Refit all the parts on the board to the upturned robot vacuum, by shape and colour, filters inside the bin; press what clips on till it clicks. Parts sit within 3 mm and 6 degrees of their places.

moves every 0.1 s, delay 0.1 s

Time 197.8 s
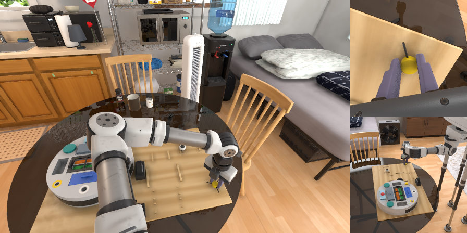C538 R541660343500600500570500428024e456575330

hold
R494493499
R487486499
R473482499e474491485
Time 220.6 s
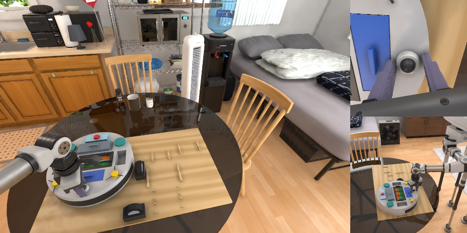C538 R417646329500600499544499410040e404569242

hold
hold
R500490500
R501481499
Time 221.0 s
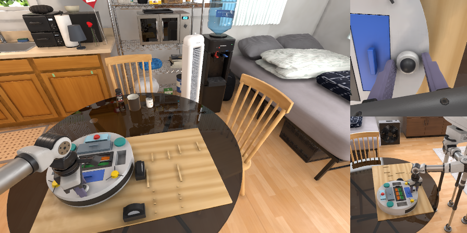C538 R417645329500600499544499410040e404569242

R507477497500501500500
R516481495500502500500
R529485492500504500500
R540490489500506500497
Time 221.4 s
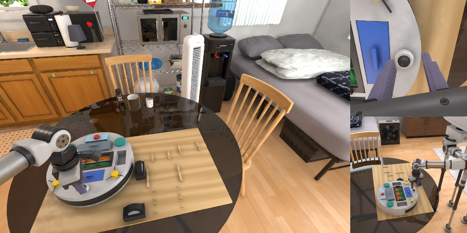C538 R423636327500600500541500409040e405564240

R548497486500508500500
R552501485500508500500
R553505484500508499500
R552506484499508499500
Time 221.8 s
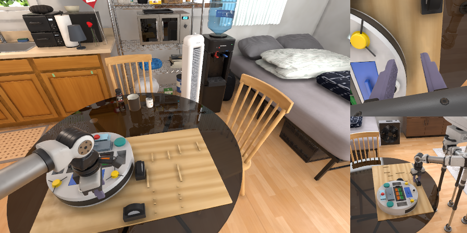C538 R446637320500600500530500405037e406561241

R548508486499507499500
R542508488500506500500
R531509491500505500500
R520508494
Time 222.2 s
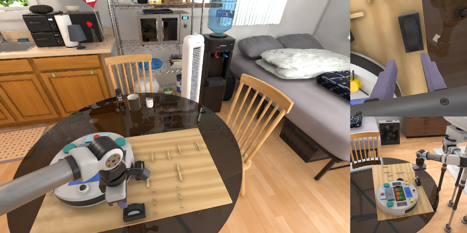C538 R460639316499600500522500403037e406561248

R510505497500501499500
R504502499500501499500
hold
hold
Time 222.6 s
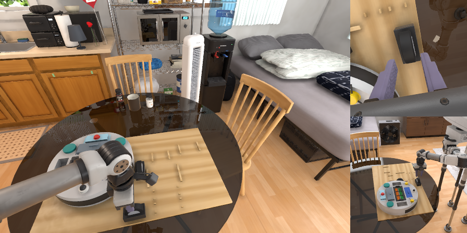C538 R463641315500600500521500402037e405562249

hold
hold
R500501500
R500509500
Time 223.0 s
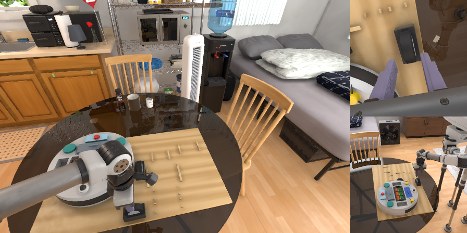C538 R463641315500600500521500402037e405562249

R500519500
R500526501
R500528500
R500523500e498516506
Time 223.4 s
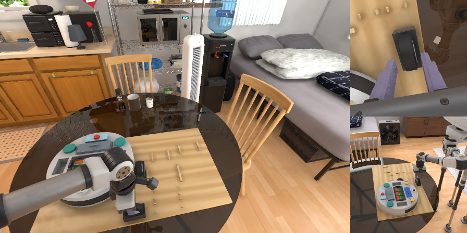C538 R463652315500600499521499402037e404567252

R500515500
R500507500
hold
hold
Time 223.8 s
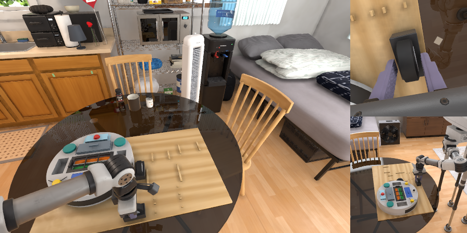C538 R463654315500600500521500402037e404570253

R500500500500500500463
hold
hold
hold
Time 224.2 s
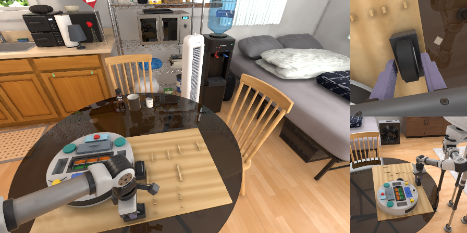C538 R463654315500600500521500402028e404570253

hold
hold
hold
hold
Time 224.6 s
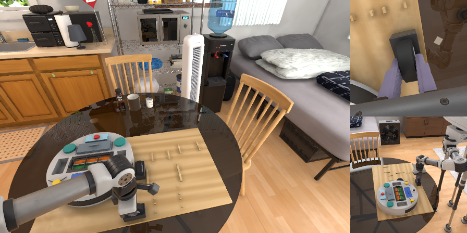C538 R463654315500600500521500402021e404570253

hold
hold
hold
hold
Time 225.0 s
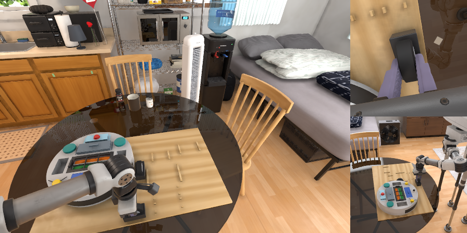C538 R463654315500600500521500402021e404570253

R499491501500499500500
R499481503500498500500
R497472507500494500500
R495469513500489500500
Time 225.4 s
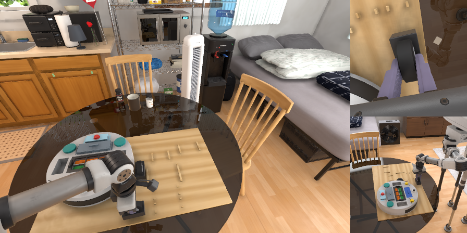C538 R462646317500600499527499404021e405566252

R492471517500485500500
R491476520500482500500
R490480522500481500500
R490483522500481500500
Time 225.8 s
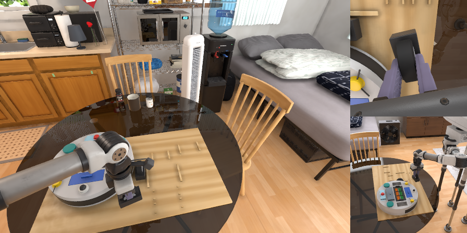C538 R459638324500600499547499412021e406561254

R490486522501481500500
R490488522501480500500
R490489523500480500500
R490490523500480500500
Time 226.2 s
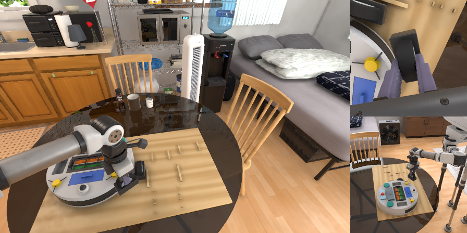C538 R455632335500600500572499431021e407558259

R490491523500480500500
R489492522500480500500
R489492522500481500500
R490493522501481500500
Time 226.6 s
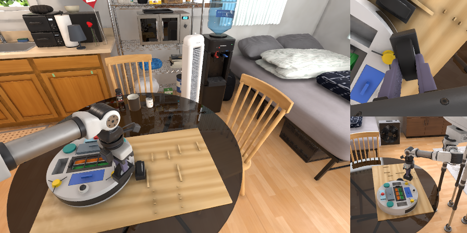C538 R451629343501600500587499451021e409556265

R490494522501480500500
R490495523500480501500
R489497523500480501500
R490498523500480500500
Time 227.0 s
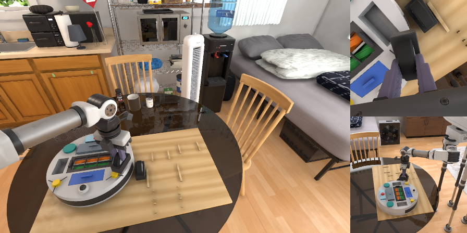C538 R446627352500600500598500478021e411554271

R489501522500480500500
R490504522500480500500
R491509520501482500500
R492513517501484500500
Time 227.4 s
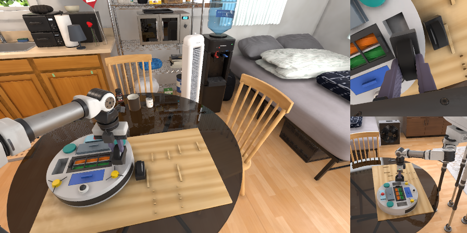C538 R442630362500600500600500509021e413555277

R494514513500489500500
R496513509500493500500
hold
R499502501
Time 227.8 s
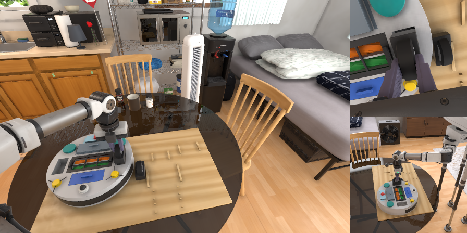C538 R440634365500600500598500518021e413558281

hold
hold
hold
hold
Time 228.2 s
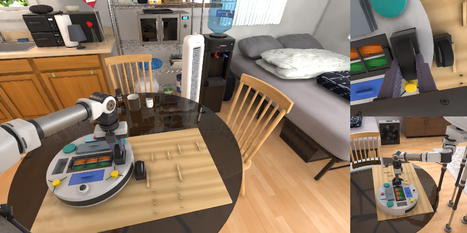C538 R440634365500600500598500517021e413558281

hold
R500502499
R500505499499499501500
R500507499
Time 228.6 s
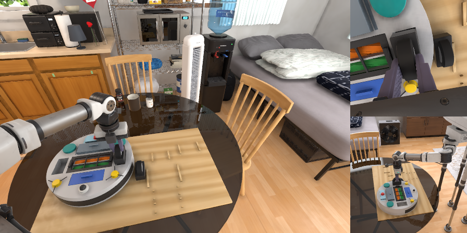C538 R440635365500600500598500518021e413558281

R501508500
R500509500
R500511500
R500511500
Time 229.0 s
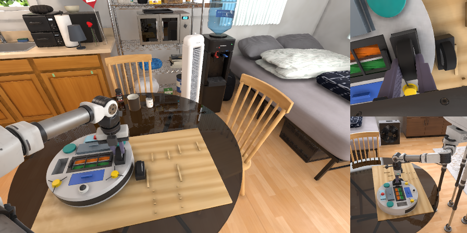C538 R441639365499600500598501518021e413560282

R499513499
R499516499
R499515499
R499519499
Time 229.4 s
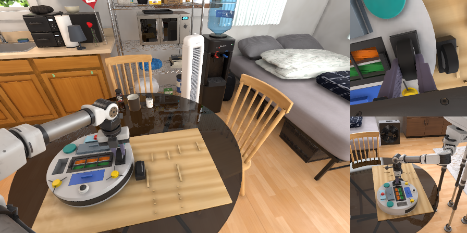C538 R440641366499600501598501518021e412561283

R499523499
R499523499
R499522499
R499523499
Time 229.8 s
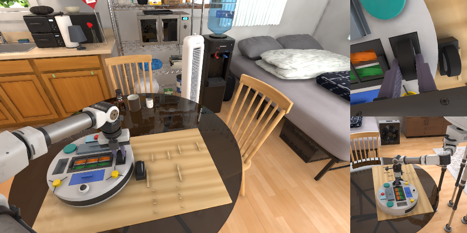C537 R440644366500600500598500518021e412563284

hold
hold
R499512499
R499502499499500501512
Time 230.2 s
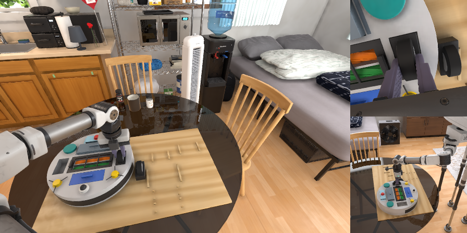C538 R440643366500600500598500518021e412563284

R500500499
hold
hold
hold
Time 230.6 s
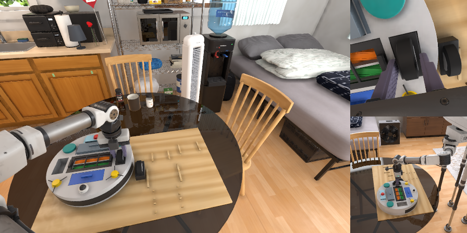C538 R441643365499600500598501518033e413562283

hold
hold
hold
hold
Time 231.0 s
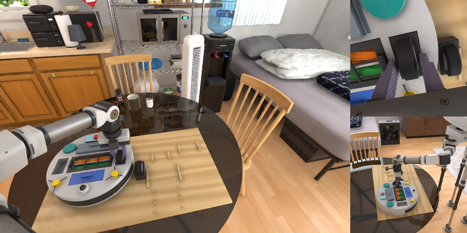C538 R441643365499600500598501518033e413562283

hold
hold
hold
hold
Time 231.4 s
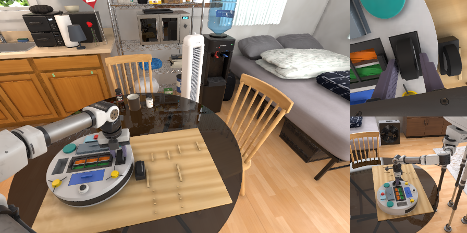C538 R441643365499600500598501518033e413562283

hold
hold
hold
hold
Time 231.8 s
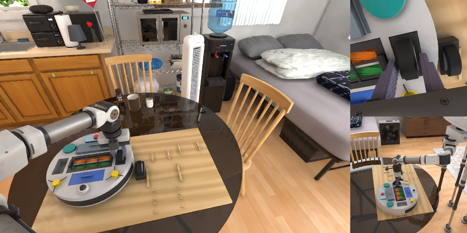C538 R441643365499600500598501518033e413562283

hold
hold
hold
hold
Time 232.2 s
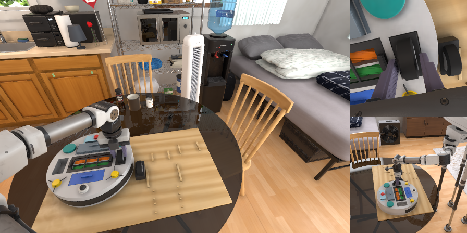C538 R441643365499600500598501518033e413562283

hold
hold
hold
R500490500
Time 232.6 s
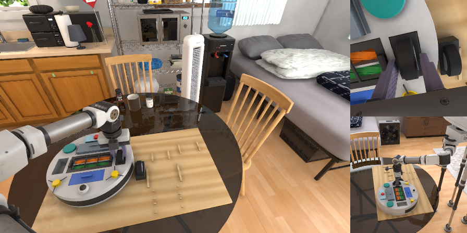C538 R441643365499600500598501518033e413562283

R501479500
R505475498
R512479495
R523487492500500499500
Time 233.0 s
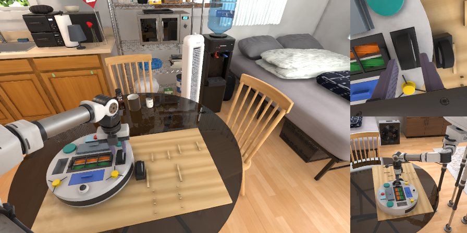C538 R443635364499600500598501518033e414557282

R532496489500500499497
R537508487
R536515487
R527518490
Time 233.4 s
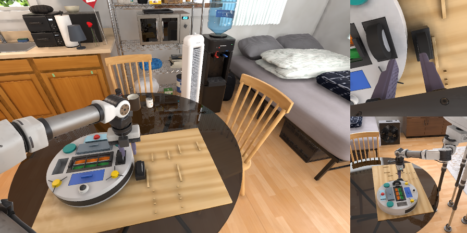C538 R457636359499600500598501518032e415555283

R515517495500500499500
R506511498
hold
hold
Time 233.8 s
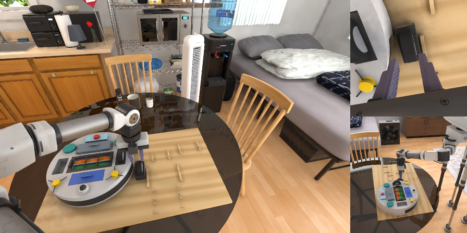C538 R461641358500600500598500518030e415557285

hold
hold
hold
hold
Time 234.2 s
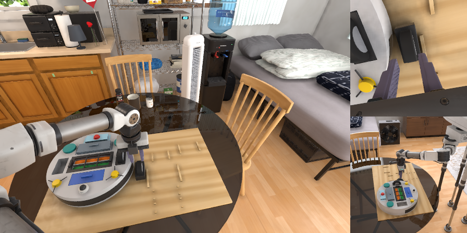C538 R461641358500600500598500518030e415557284

hold
R500509501
R501519502
R501526502
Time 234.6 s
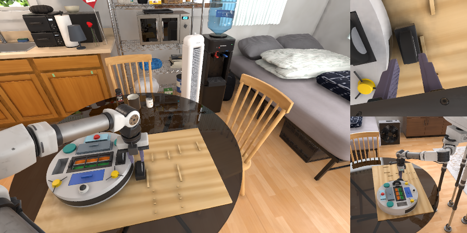C538 R461646358500600500598500518030e415559286

R500527500
R500523500
R500516500
R500507500
